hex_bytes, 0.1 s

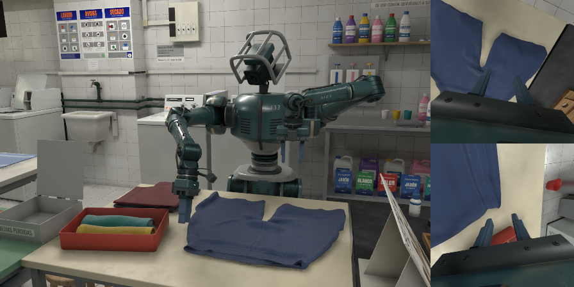R -104 480 1093, -9 94 -34, -22 -35 -91, 40. L 271 354 1315, 0 100 0, 98 0 -22, 49. Base. Camera 1397, 0 22 98, 100 2 0

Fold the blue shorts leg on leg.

800800800800800800A248008008008008008008CD7B673C83F
